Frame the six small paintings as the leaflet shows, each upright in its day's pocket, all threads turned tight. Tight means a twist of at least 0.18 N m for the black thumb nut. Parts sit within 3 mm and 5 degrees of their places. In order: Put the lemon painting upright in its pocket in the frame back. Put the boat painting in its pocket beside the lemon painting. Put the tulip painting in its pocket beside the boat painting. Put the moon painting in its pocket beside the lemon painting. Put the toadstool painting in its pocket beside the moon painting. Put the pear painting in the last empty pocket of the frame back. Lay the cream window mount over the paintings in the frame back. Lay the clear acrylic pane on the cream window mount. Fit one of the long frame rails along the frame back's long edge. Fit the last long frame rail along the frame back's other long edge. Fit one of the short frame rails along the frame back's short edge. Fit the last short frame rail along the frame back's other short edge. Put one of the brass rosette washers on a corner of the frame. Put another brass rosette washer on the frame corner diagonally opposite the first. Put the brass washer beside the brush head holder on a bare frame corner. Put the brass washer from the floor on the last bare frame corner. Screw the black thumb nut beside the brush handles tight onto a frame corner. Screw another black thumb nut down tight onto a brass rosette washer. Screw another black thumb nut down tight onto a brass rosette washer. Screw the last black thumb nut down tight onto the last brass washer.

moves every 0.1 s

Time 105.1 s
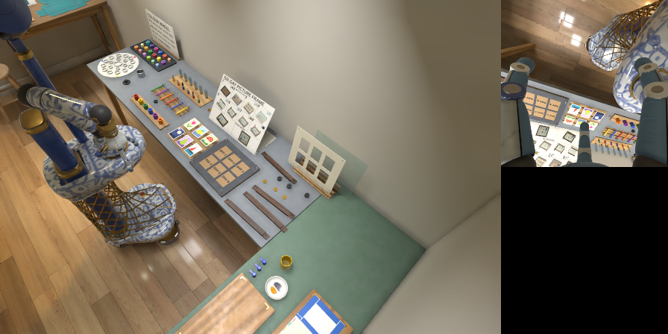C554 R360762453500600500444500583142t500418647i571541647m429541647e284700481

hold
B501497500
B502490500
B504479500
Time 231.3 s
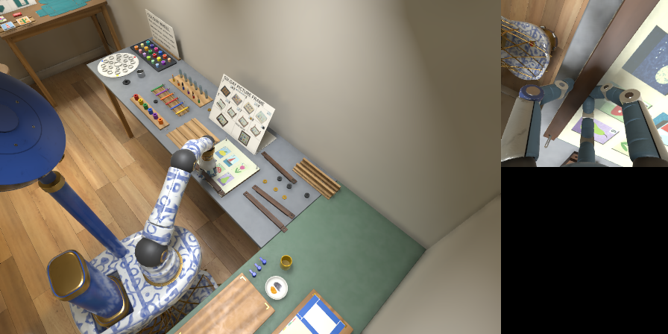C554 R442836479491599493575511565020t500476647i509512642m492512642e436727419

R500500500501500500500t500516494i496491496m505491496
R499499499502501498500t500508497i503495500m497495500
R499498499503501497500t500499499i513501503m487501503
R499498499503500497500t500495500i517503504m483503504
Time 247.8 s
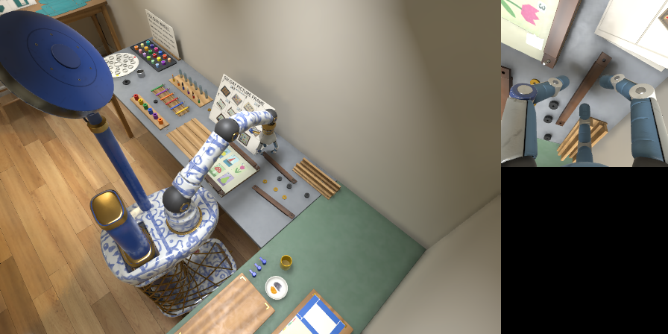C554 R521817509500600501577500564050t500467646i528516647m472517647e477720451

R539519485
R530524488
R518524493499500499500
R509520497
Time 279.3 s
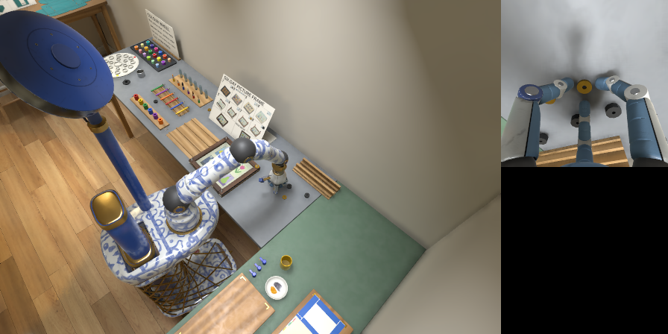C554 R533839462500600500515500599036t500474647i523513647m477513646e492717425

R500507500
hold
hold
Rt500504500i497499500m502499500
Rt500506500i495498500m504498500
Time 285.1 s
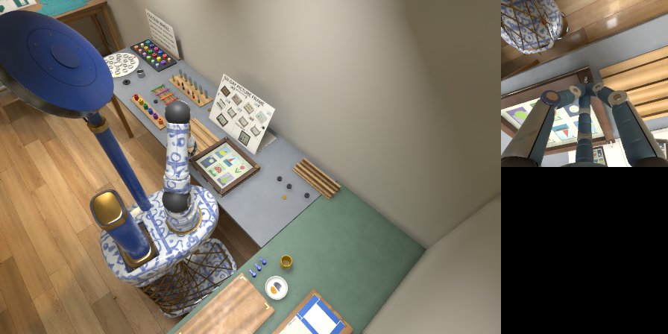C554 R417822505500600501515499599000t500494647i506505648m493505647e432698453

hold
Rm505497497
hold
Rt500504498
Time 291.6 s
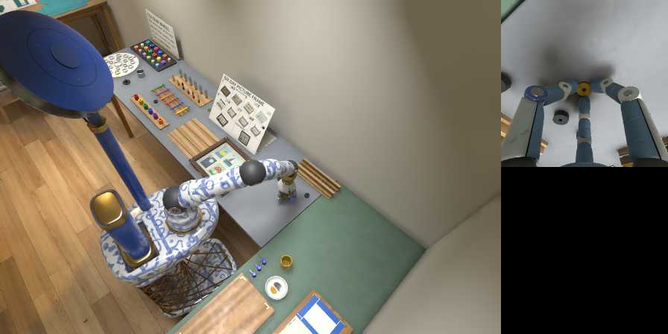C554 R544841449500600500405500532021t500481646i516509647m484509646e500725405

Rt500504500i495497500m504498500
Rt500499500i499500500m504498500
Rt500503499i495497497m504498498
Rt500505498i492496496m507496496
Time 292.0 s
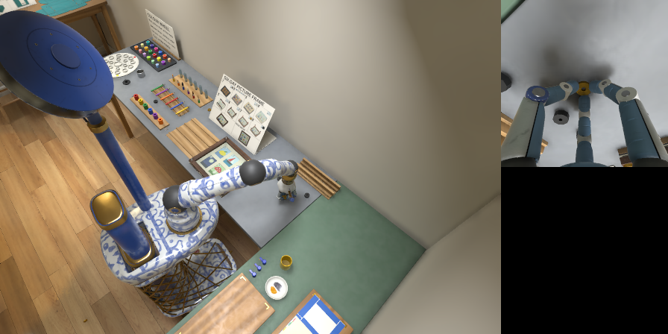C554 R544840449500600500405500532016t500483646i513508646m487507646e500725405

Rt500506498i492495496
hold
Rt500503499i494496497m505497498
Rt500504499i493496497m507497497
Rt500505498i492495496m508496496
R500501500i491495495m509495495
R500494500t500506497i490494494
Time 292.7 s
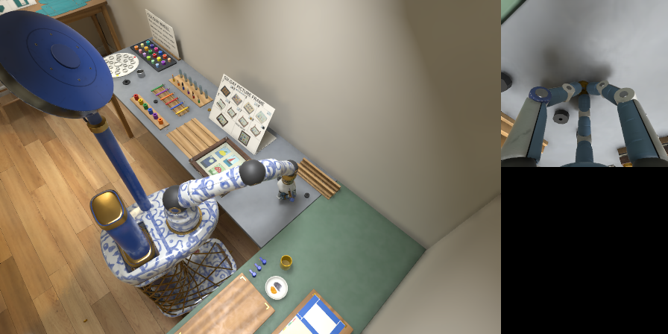C554 R544840449500600500405500532009t500487645i510506646m489506645e500725405

R500483500t500507496i489493493m511494494
R494472500500496500500t500508496i488493493m512494493
R485465501500491500500t500509495i487492491m513493492
R471467502500487500500i486492491
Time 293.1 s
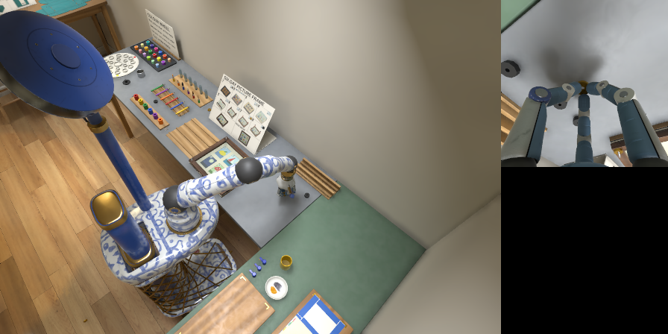C554 R541830450501600500403500526009t500486645i510506646m489506645e496718403

R458473502500485500500t500511494i485491490m515492491
R449481503500484501500i484491490m516492490
R445488503500484501500t500512493i483490488m517491489
R443493503500483501500t500513493i482490488m518491488
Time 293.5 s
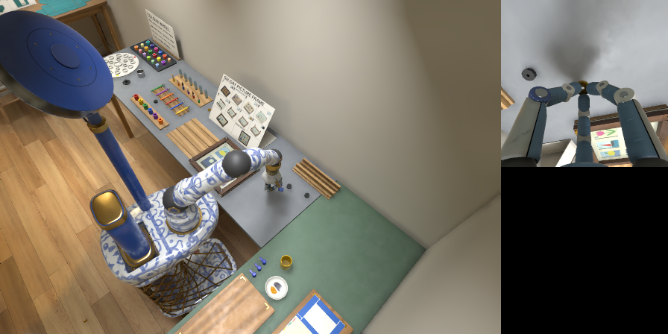C554 R521822451501600500400501504009t500486645i510506645m488505645e486705401

R443495502500483501500t500514492i481489487m519490487
R443497502500484501500t500515492i480489486m520490487
R443499503500484501500
R442500503500484501500
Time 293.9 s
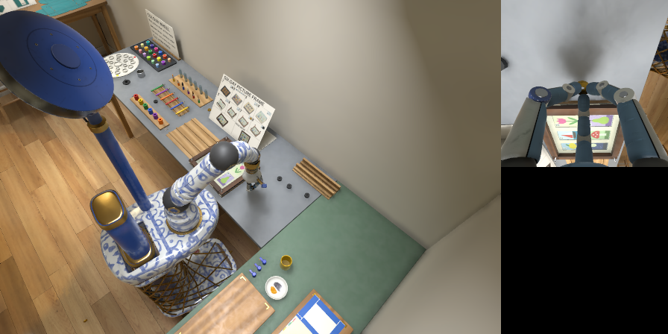C554 R498820451501600500402501481009t500486645i510506645m488505645e476696403

R442500503500484501500
R443500503500484501500
R445500503500484501500
R451500503500486501500
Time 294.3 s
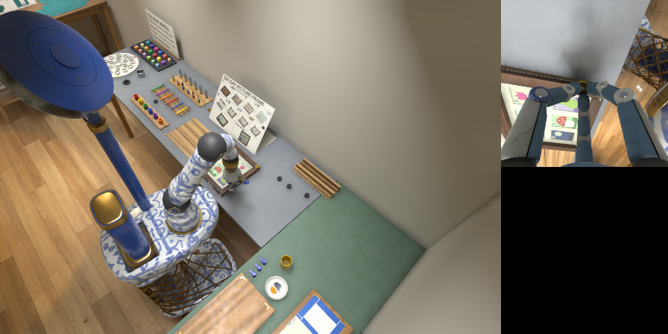C554 R474820452501600500409501459009t500486645i510506645m488505645e466690408

R460499503500489501500
R474500503500493501500
R488502502499496501500e504503503
R496503501e508504501
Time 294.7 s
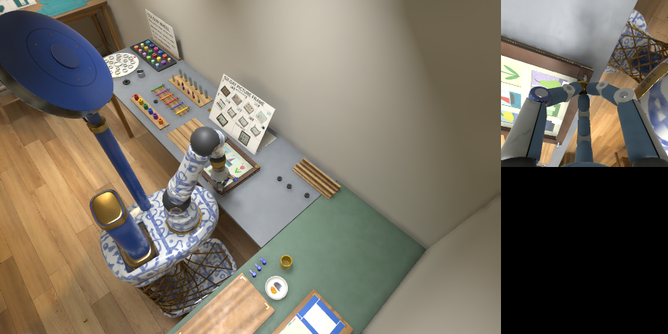C554 R462820453501600499414500448009t500486645i510506645m488505645e462688411

Re505502501
hold
hold
hold
R500500500
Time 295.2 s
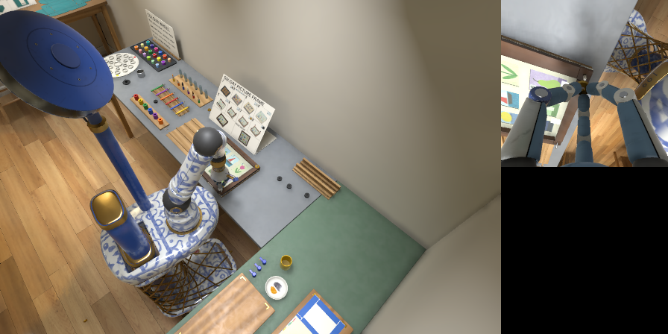C554 R462821453500600499415500448009t500486645i510506645m488505645e464689411

hold
hold
R500500500
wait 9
R499499499
hold
R500500500
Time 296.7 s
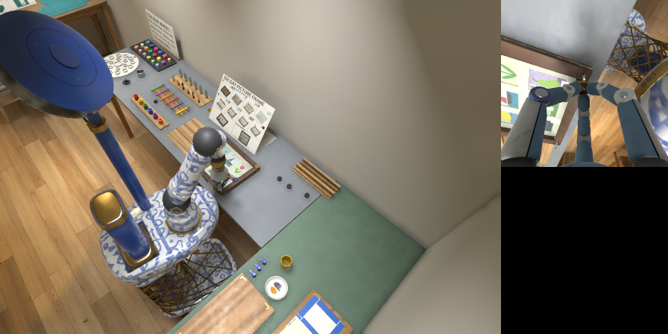C554 R462821453500600499415500448009t500486645i510506645m488505645e463689411

hold
hold
R500502500
R500504500
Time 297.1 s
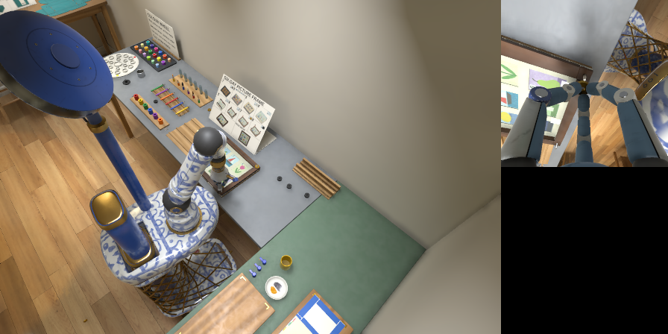C554 R462822453500600499415500448009t500486645i510506645m488505645e464689412

R500506500
R500506499
R500505499
R500505500
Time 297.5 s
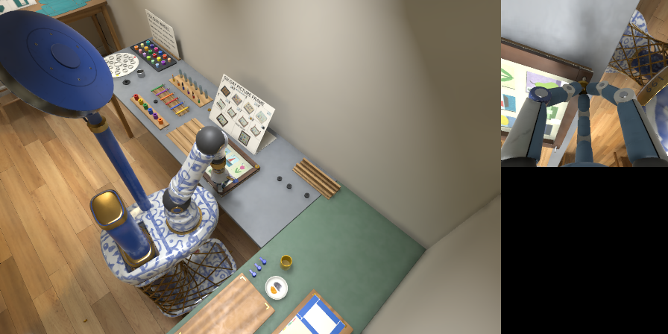C554 R462824453500600499415500448009t500486645i510506645m488505645e465690414

R500505500
R500505500
R500505500
R500506500
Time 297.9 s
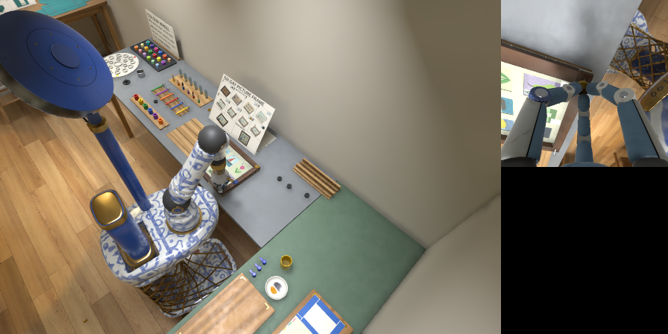C554 R462826453500600499415499448009t500486645i510506645m488505645e467691416

R500506500
R500505500
R500505500
R500505500
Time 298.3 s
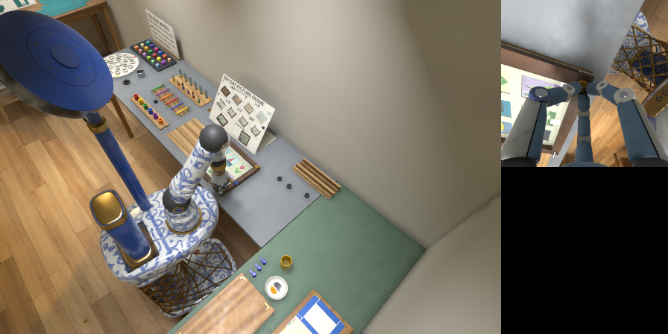C554 R462828453500600499415500448009t500486645i510506645m488506645e468692418

R500500500
hold
hold
hold
hold
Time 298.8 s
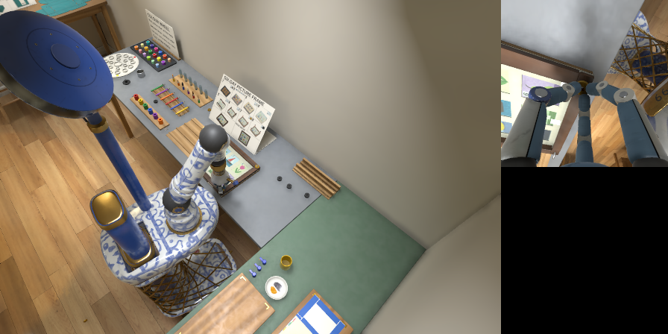C554 R462828453500600499415500448009t500486645i509506645m489506645e468692418

hold
R501492501
R501485501
R500482499
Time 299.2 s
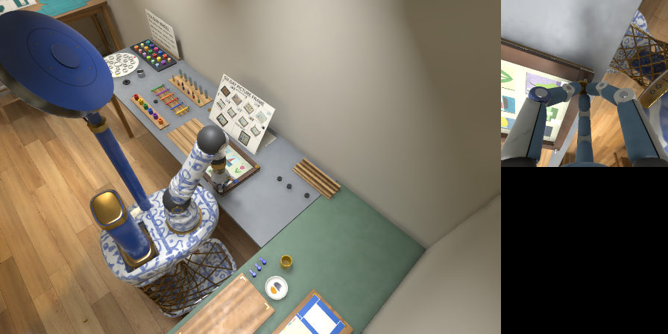C554 R462825453500600499415500448009t500486645i509506645m489506645e466691415

R499485499t500510495i487492492m514492492
R500491500m513492492
hold
R500499500
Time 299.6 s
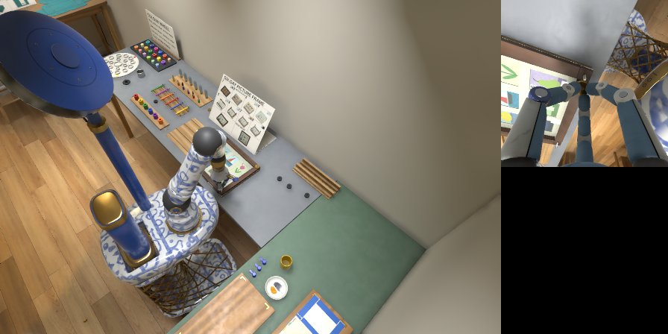C554 R462821453500600499415500448009t500486646i509506645m489506646e463689411

hold
hold
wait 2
R500501500
R500504500
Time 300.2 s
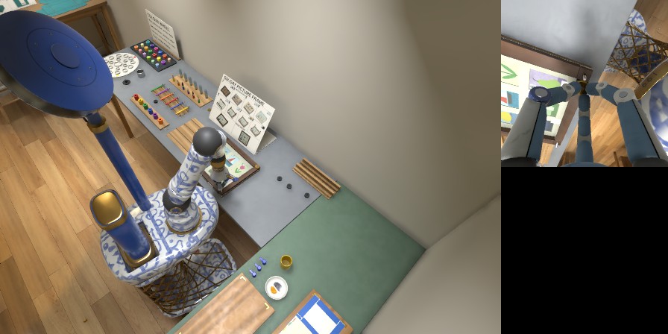C554 R462821453500600499415500448009t500486646i509506645m489506646e463689412

R500506500
R500506500
R500505500
R500505500
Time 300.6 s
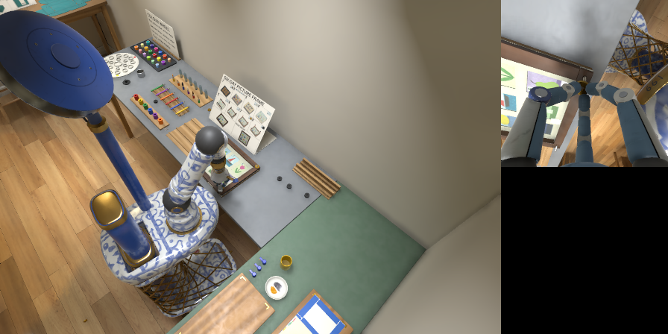C554 R462823453500600499415499448009t500486646i509506645m489506646e465690414

R499505500
hold
hold
hold
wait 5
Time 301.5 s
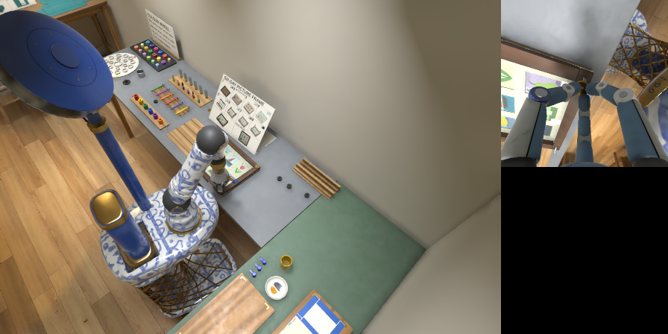C554 R462825453500600499415500448009t500486646i509506645m489506646e466691415

R500493499499500501500
R499487498
R499489498
hold
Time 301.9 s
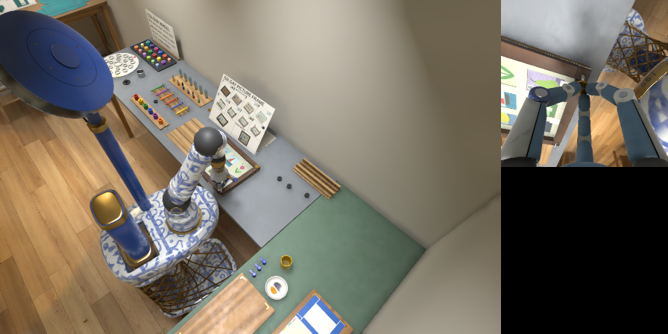C554 R461821453499600498415499448009t500486646i509506645m489506646e464689412

hold
hold
hold
hold
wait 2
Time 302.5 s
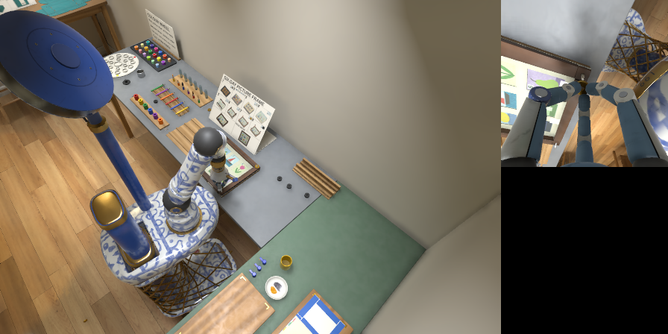C554 R461821453499600498415498448009t500486646i509506645m489506646e464689411

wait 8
R500499500
hold
hold
hold
hold
R500492504500506500500
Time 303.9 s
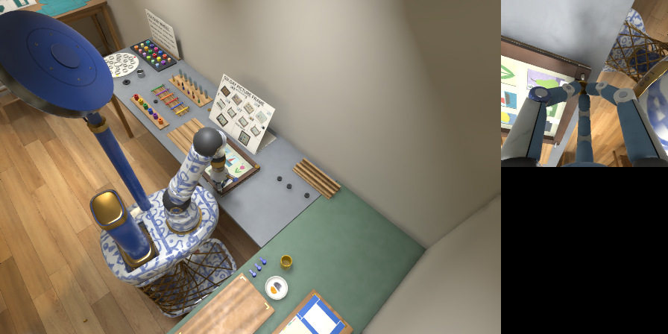C554 R461821453499600498414498449009t500486646i509506645m489506646e464689411

R501484511500514500500
R498484525500526500500
R493488538500536500500
R485494546500543500500t500511494i486492491m514492491
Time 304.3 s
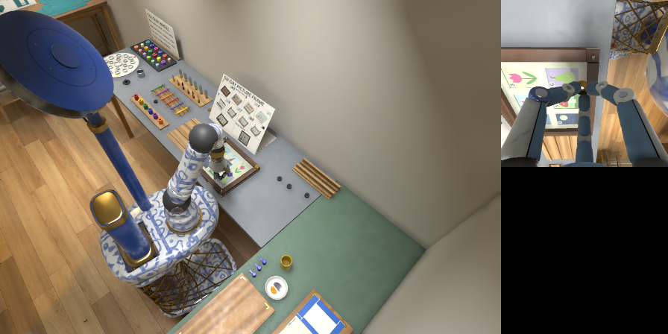C554 R460815462499600499402499480009t500486646i509506645m489506646e460688414

R478498547500546500500t500513493i484491489m517491489
R471501545500547500500t500514492i482490487m519490487
R468503543500547500500t500515491i481489486m520489486
R464505539500546500500
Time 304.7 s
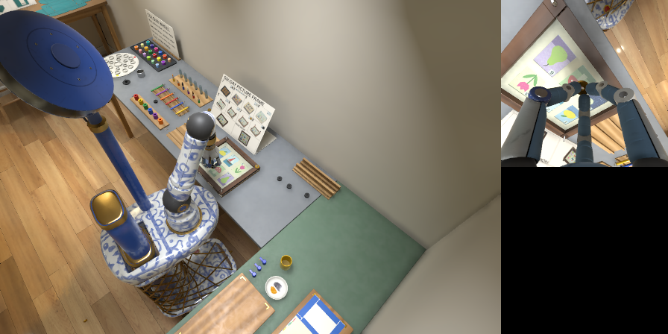C554 R449815481499600500411499545009t500486645i509506645m489506646e456690430

R461505537500547500500
R458506534500547499500
R457506531500546499500
R456506527500545500500
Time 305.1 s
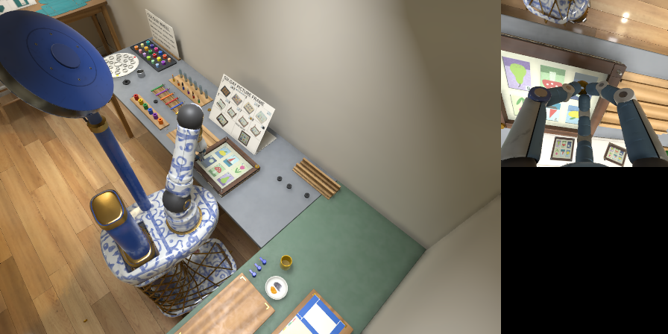C554 R430818497500600500466500594009t500486645i509506645m489506646e445694444

R458506524500543500500
R465505519500535500500
R473504514500526500500
R485504508500516500500
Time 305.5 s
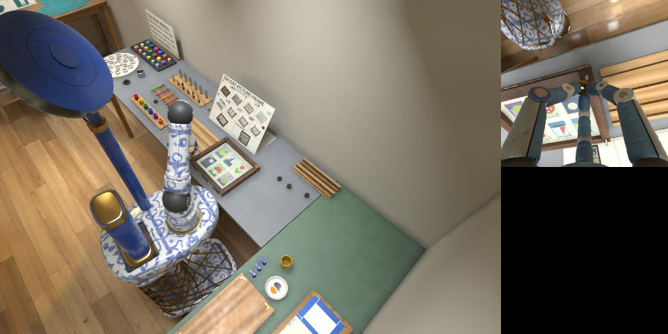C554 R417820505500600500511500599009t500486645i509506645m489506646e434697453

R493504504500507500500
hold
R500501500501500500500
hold
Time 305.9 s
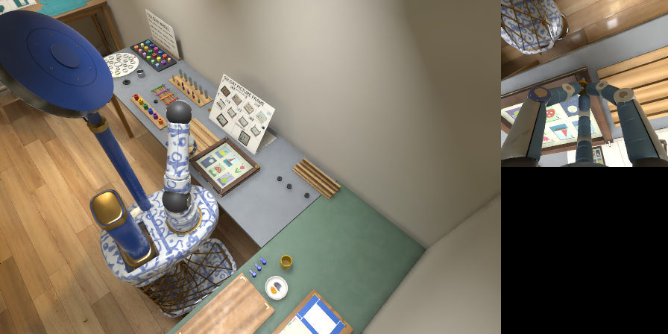C554 R416821506500600500515500599009t500486645i509506645m489506646e433698454

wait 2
R501501500
R502503501
R502505502
R502505502
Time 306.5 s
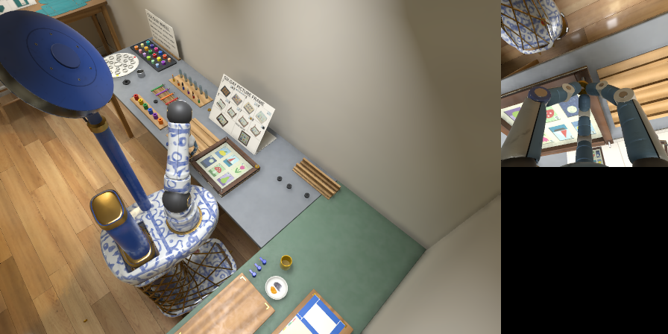C554 R416822506500600500515500599009t500486645i509506645m489506646e433699455

R502504502
R503504502
R503505502
R502505502
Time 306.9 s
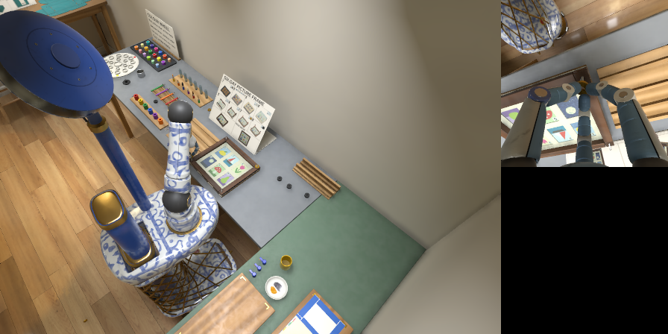C554 R417824507500600500515500599009t500486645i509506645m489506646e433700456

R502504501
R501504501
R501505500
R500505500
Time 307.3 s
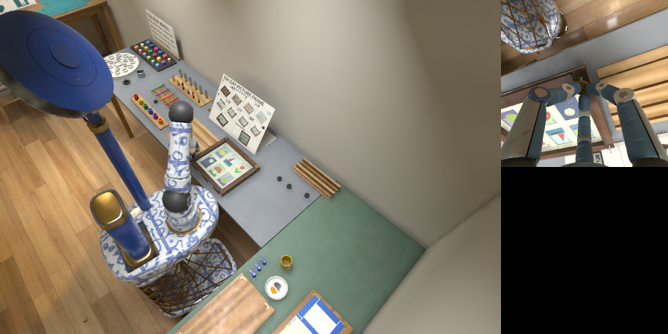C554 R418826507500600500515500599009t500486645i509506645m489506646e434702458

R500505500
R500505500
R500505500
R500500500
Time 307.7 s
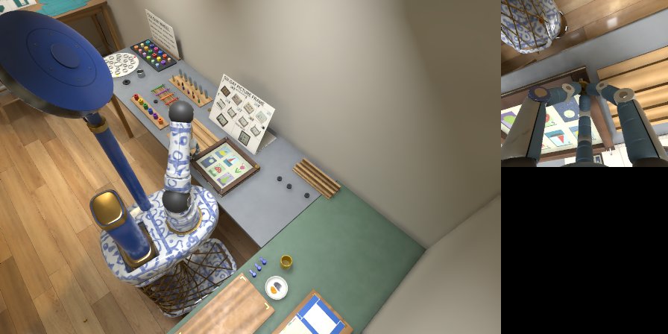C554 R418828507500600500515500599009t500486645i509506645m489507646e433702459

hold
hold
hold
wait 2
R501493500t500513493i483490488m517489488
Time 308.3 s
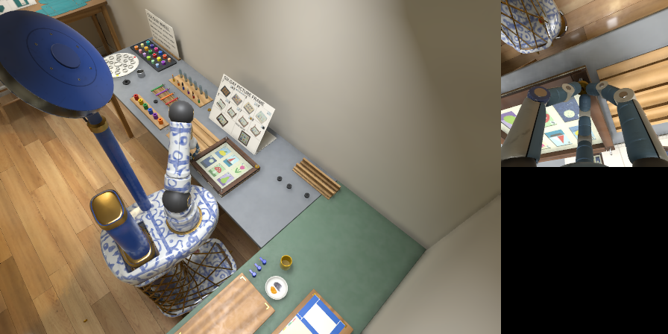C554 R418828507500600500515500599009t500486645i509506645m489507646e433702458

R501486500t500510496i487492492m513492492
R500483500
R500486500
R500492500t500510495
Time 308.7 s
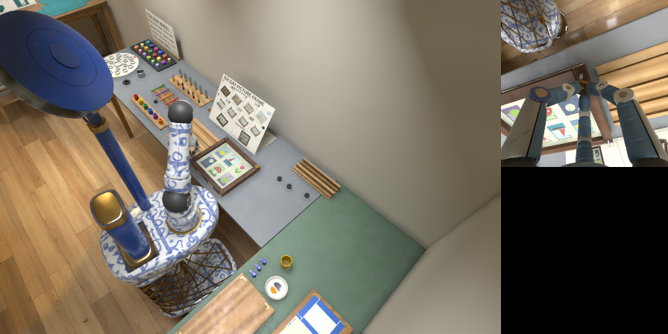C554 R418822507500600500515500599009t500486646i509505645m489507646e434699455

R500497500
R500499500
hold
hold
R500502500
